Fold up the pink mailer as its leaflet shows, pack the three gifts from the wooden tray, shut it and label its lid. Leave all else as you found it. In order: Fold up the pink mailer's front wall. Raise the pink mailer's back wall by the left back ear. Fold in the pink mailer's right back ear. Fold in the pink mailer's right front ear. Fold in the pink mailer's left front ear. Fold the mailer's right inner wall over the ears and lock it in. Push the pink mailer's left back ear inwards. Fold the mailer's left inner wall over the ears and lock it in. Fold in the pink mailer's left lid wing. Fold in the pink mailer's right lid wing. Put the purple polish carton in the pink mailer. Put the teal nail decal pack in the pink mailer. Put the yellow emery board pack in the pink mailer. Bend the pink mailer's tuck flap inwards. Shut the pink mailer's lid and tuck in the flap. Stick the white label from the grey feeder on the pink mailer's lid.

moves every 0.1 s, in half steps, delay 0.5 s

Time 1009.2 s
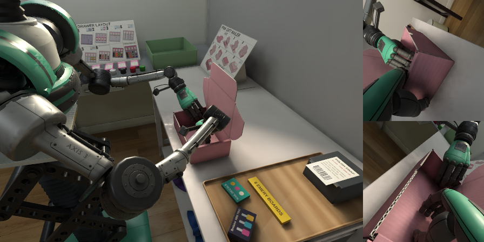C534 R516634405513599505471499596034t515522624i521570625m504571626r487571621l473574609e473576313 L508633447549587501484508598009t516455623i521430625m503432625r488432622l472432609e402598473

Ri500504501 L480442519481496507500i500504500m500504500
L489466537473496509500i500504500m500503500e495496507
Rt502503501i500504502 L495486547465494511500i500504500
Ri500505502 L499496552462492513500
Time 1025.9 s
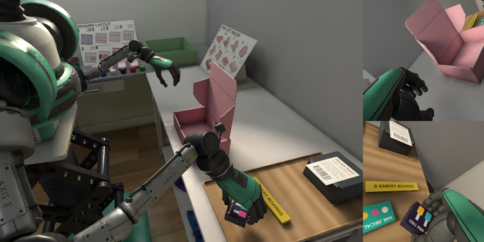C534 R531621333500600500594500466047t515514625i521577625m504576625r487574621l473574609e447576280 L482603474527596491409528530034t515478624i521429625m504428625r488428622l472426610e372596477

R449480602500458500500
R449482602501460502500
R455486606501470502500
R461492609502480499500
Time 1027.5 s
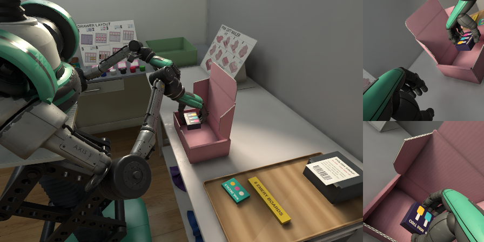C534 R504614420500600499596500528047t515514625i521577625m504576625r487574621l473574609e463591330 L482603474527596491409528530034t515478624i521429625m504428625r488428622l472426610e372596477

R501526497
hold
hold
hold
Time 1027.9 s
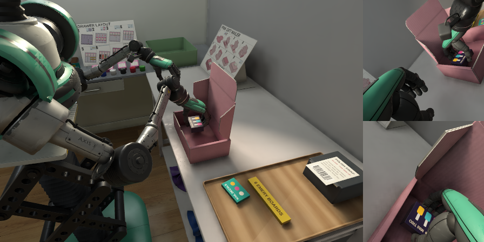C534 R508629429500600499596500528047t515514625i521577625m504576625r487574621l473574609e462591340 L482603474527596491409528530034t515478624i521429625m504428625r488428622l472426610e372596477

hold
R501500497
R501502497
R501502497
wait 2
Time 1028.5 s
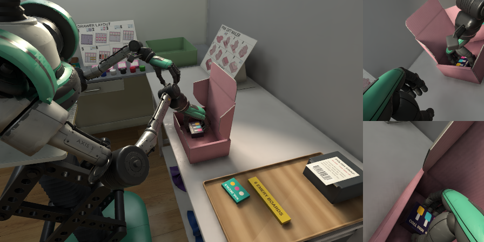C534 R508634428500600500596500528047t515514625i521577625m504576625r487574621l473574609e461592339 L482603474527596491409528530034t515478624i521429625m504428625r488428622l472426610e372596477

hold
Rt500506500i500497500m500499500r501499500
R499500498t499500500i500500501m500499500r500500501
Rt500499500i500501500m500501500r500501500l500501500
Rt500499500i500501500m500502500r500502500l500502500
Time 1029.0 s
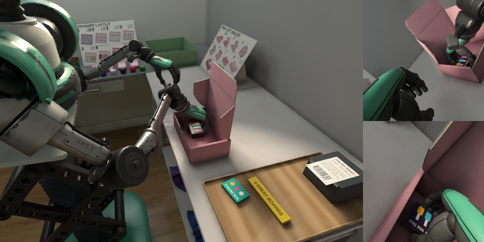C534 R508634428500600500596500528049t515513625i521578626m504576625r487575622l473574609e461592339 L482603474527596491409528530034t515478624i521429625m504428625r488428622l472426610e372596477

R500500500t500498500i500502500m500503500r500502499l500503500
Rt500498500i500503500m500503500r500503500l500504500
Rt500493500i500508500m500509500r500511500l500512500
Rt500493500i500509500m500510500r500512500l500512500
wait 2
R500496500l500502499
R500490500
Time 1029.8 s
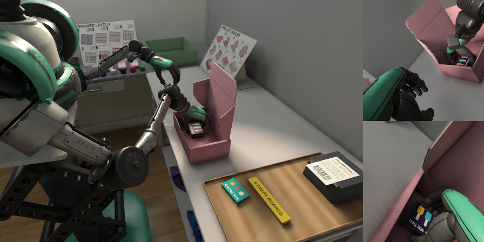C534 R508634428500600500596500528058t515509625i521583626m504582626r487581622l472581610e460592339 L482603474527596491409528530034t515478624i521429625m504428625r488428622l472426610e372596477

R500464500
R500424500
R492404488
R477412469e518488478
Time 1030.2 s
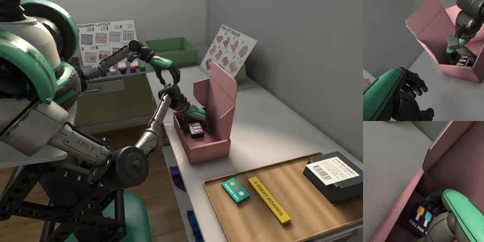C534 R508634428500600500596500528070t515504625i521589626m504589625r487589621l473589609e461592339 L482603474527596491409528530034t515478624i521429625m504428625r488428622l472426610e372596477

R468442438
R475468407
R485488386
R490496379
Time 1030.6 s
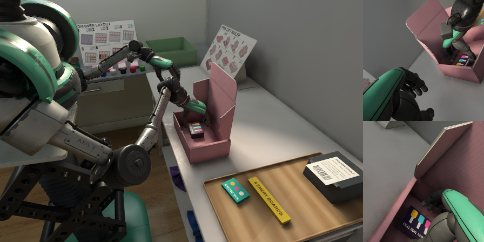C534 R508624428500600500596500528070t515504625i521589626m504589625r487589621l472591608e462591339 L482603474527596491409528530034t515478624i521429625m504428625r488428622l472426610e372596477

R498498382
R512498382e477476388
R524500383e475464389
R531500384e473458393
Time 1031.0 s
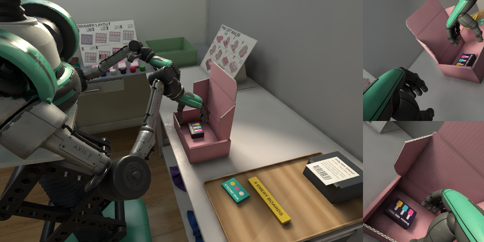C534 R504613414501600500596499528070t515504625i521589626m504589625r487589621l472591608e463591330 L482603474527596491409528530034t515478624i521429625m504428625r488428622l472426610e372596477

R542506393498496501500e472454404
R562512406498488501500
R580516415500482500500
R586518418500480500500
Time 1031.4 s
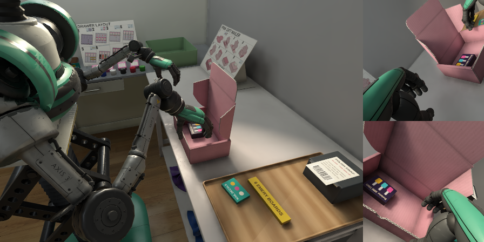C534 R505612388500600500596499528070t515504625i521589626m504589625r487589621l472591608e457587302 L482603474527596491409528530034t515478624i521429625m504428625r488428622l472426610e372596477

R585518421499480498500
R585518421501482497500
R567514437501486497500
R536506464
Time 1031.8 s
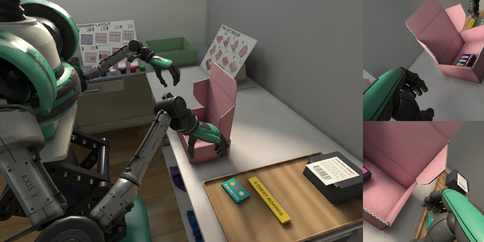C534 R517615368500600500594500535070t515504625i521589626m504589625r487589621l472591608e453578286 L482603474527596491409528530034t515478624i521429625m504428625r488428622l472426610e372596477

hold
R498500501500500500500
R498500501
hold
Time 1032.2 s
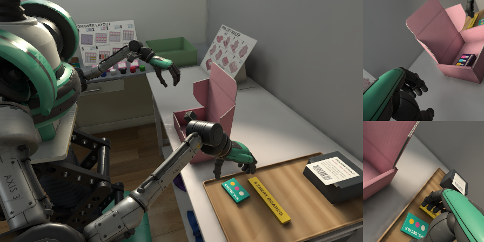C534 R532618354500600500589500545070t515504625i521589626m504589625r487589621l472591608e453573281 L482603474527596491409528530034t515478624i521429625m504428625r488428622l472426610e372596477

R500506500t500501500m500499500
R499544503t500503500
R500580504500498500500t500501500
R500584504t500502500i500499500m500499500
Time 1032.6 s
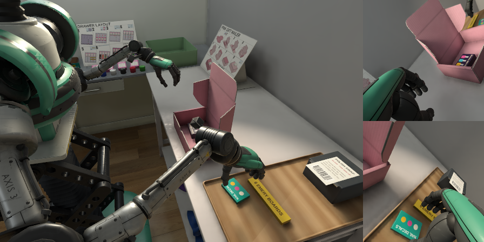C534 R534619352500600500588500547070t515504625i521589626m504589625r487589621l472591608e453571280 L482603474527596491409528530034t515478624i521429625m504428625r488428622l472426610e372596477

R501556502t500507500i500496500m500498500
R498528501t500499500i500500499m501500500
Ri500501500m500501500
R498502501i500502500m500501500
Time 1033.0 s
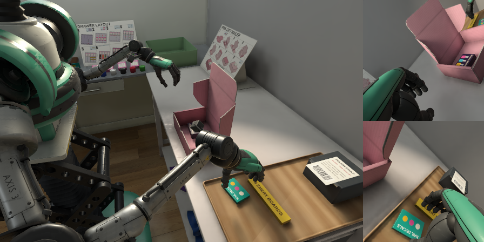C534 R534627352500600500588500548068t515506625i521589626m504588625r487589621l472591608e452574282 L482603474527596491409528530034t515478624i521429625m504428625r488428622l472426610e372596477

R500502500t500496499
hold
Rt500504500i500495500m500495500r500495500l500492501
Rt500506500
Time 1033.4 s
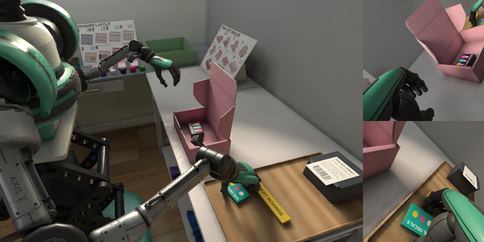C534 R534634353500600500588499548065t515508625i521588625m504588625r487589621l472591608e451577283 L482603474527596491409528530034t515478624i521429625m504428625r488428622l472426610e372596477

Ri500495500m500495500r500495500l500493500
Rt500505500i500495500m500495500r500495500l500495500
Rt500505500i500495500m500495500r500495500l500495500
Rt500505500i500495500m500495500r500495500l500494500
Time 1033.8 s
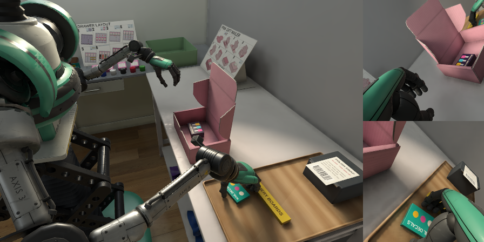C534 R534634353500600500588500548068t515505624i521588625m504588625r487589621l472591608e451577283 L482603474527596491409528530034t515478624i521429625m504428625r488428622l472426610e372596477

Rt500505500i500495500m500495500r500495500l500495500
Rt500505500i500495500m500495500r500495500l500495500
Rt500505500i500495500m500495500r500495500l500495500
Rt500501500i500495500m500495500r500495500l500495500
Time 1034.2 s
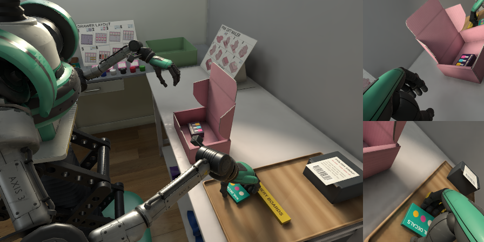C534 R534634353500600500588500548056t515510624i521580625m504581625r487581621l473579609e451577283 L482603474527596491409528530034t515478624i521429625m504428625r488428622l472426610e372596477

Rt500503500i500499500m500499500r500494500l500499500
Rt500508499i500498499r501500500
Rt500514499i500496499m500499499r500499500
Rt500515499i500495499m500498499
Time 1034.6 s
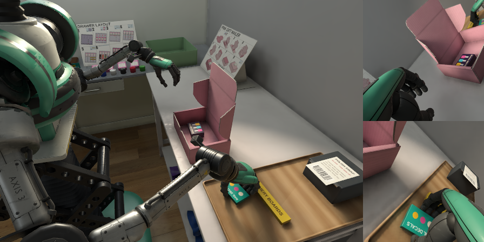C534 R534634353500600500588500548049t515512624i521575626m504576626r487576621l473573609e451577283 L482603474527596491409528530034t515478624i521429625m504428625r488428622l472426610e372596477

Rt500514499i500493499m500496499l500499500
hold
hold
Rl500499500
hold
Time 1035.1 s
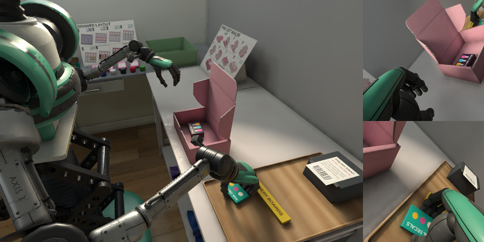C534 R534634353500600500588500548046t515513624i521574625m504574625r487574622l473571609e451577283 L482603474527596491409528530034t515478624i521429625m504428625r488428622l472426610e372596477

hold
R500468500
R496436504
R478424522500506500500
R451440545500512500500
R429454563500516500500
R420462572500518500500e503520519
R416468574500520500500
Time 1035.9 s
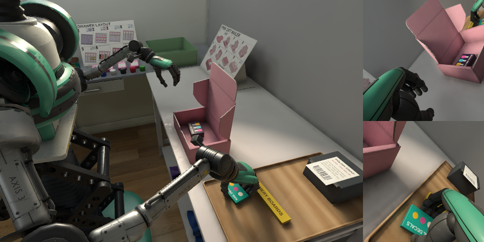C534 R534633353500600500588500548046t515513624i521574625m504574625r487574622l473570609e451576283 L482603474527596491409528530034t515478624i521429625m504428625r488428622l472426610e372596477

R420470576500520500500
R431476584499514503500
R445482595499510503500
R459492604
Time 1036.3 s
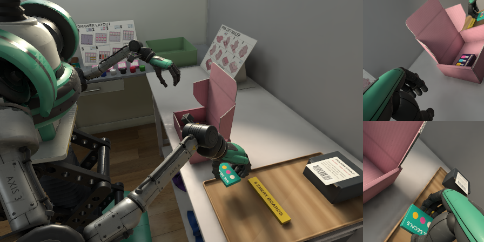C534 R524619362501600500591499540046t515513624i521574625m504574625r487574622l473570609e452576283 L482603474527596491409528530034t515478624i521429625m504428625r488428622l472426610e372596477

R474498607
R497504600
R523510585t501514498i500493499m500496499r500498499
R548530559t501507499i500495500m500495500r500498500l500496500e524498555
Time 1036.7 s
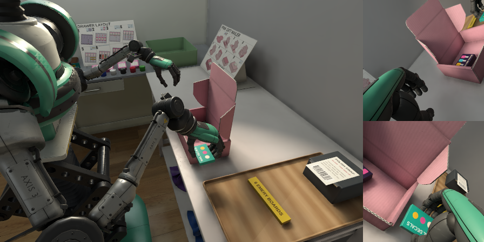C534 R509613378500600500596500529046t515513624i521574625m504574625r487574622l473570609e455585295 L482603474527596491409528530034t515478624i521429625m504428625r488428622l472426610e372596477

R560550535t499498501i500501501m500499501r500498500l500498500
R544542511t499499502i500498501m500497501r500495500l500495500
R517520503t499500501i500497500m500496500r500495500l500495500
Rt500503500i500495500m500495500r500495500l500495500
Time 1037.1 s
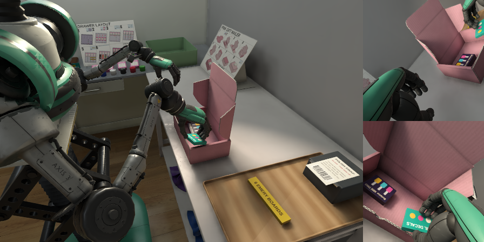C534 R505613396500600499596500527032t515523624i521568625m504571625r487572622l473570609e459590311 L482603474527596491409528530034t515478624i521429625m504428625r488428622l472426610e372596477

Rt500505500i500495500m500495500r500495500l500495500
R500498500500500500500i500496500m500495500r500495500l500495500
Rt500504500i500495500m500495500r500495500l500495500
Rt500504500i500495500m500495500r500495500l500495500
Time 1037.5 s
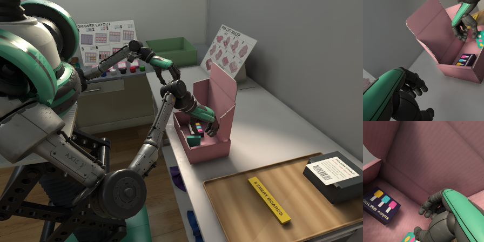C534 R514620405500600499596500528026t515526624i521565625m504567625r487568621l472565609e462590319 L482603474527596491409528530034t515478624i521429625m504428625r488428622l472426610e372596477

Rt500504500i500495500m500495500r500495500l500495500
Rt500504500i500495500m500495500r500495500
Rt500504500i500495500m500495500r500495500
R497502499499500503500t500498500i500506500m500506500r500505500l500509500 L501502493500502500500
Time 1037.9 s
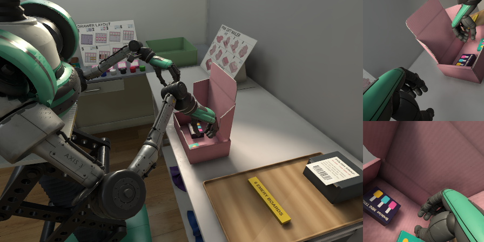C534 R514620405500600499596500528015t515530624i521560625m504561625r487562622l472560609e462590319 L482603474527596491409528530034t515478624i521429625m504428625r488428622l472426610e372596477

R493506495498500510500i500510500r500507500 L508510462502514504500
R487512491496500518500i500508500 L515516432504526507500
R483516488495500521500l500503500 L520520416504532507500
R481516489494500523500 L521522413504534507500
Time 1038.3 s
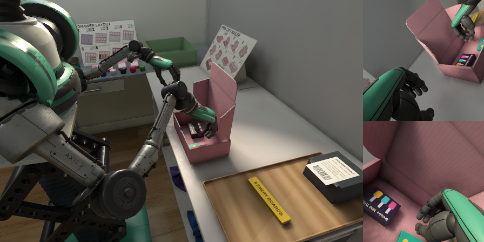C534 R514620405500600499596500528005t515535624i521554626m504555625r487556622l472554609e462590319 L482603474527596491409528530034t515478624i521429625m504428625r488428622l472426610e372596477

R483516488494500523500 L520522411504534507500
R483516488493500522500 L520524416505532506500e553508493
R483528488495500516500 L518534428503528505500e544510485
R483536488497500513500 L514544444502522504500
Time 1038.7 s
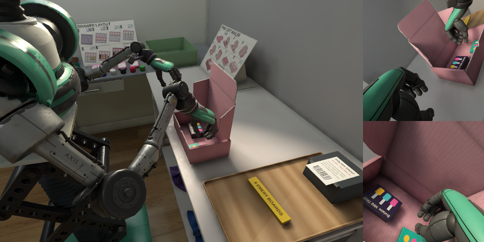C534 R512622404494600498596506528012t515534624i521561626m504560625r487561622l472562609e462590320 L483605467523597490411525538034t515478624i521429625m504428625r488428622l472426610e375596478

R489534492 L508542467501512502500
R496522496 L503532487
R500512500 L500518500
hold
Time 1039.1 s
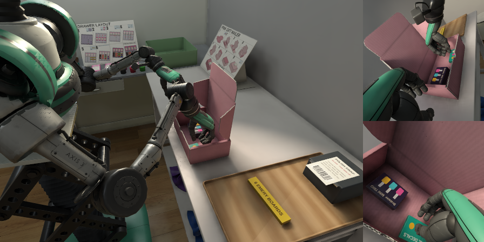C534 R508625401479597493594522527013t515533624i521561626m504561625r487561622l472563609e462590321 L487610450516598489421520558034t515478624i521429625m504428625r488428622l472426610e384597479

hold
Lm500500502
R497506499i500503501
Ri500504501
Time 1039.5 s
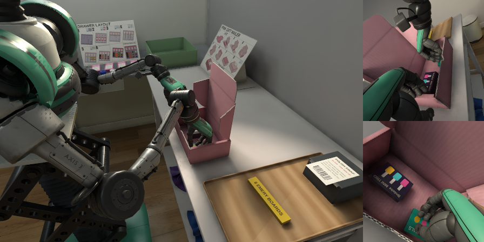C534 R506631400474596493592527527012t515533624i521560625m504561625r487561622l472563609e461591320 L489617442514598488427518566034t515478624i521429625m504429624r488428622l472426610e388598476

hold
R501506502i500504501 Lm500499503
R506504508i500505501
R514504515
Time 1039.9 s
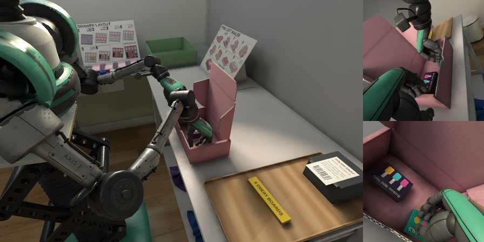C534 R506631400474596493592527527011t515533624i521559625m504560625r487561622l472563609e461591320 L489617442515598488427519566034t515478624i521429625m504429624r488428622l472426610e388598476

R522504520m500502501
R522504520i500505502
R522504520
R523504520i500506502 Lm500498502
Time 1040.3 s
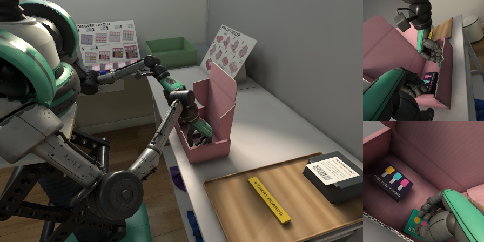C534 R506631400474596493592527527011t515533624i521559625m504560625r487561622l472563609e461591321 L489617442515598488428519566034t515478624i521429625m504429625r488428622l472426610e388598476

R524504521
R523504520i501507502
R513504513
hold
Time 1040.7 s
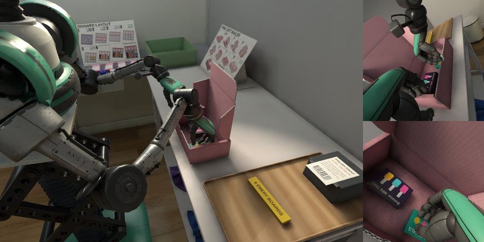C534 R509631403473596493592528527012t515533624i521560625m504561625r487561622l472563609e462591324 L489617442515598488428519566034t515478624i521429625m504429625r488428622l472426610e388598476

hold
Rm500500499
R501502502499500498500t500498500i500509501m500501499r500502500l500502500 L498510505
R498476496502500490500t500492500i500515500m500507500r500508500l500508500 L496488518500494504500
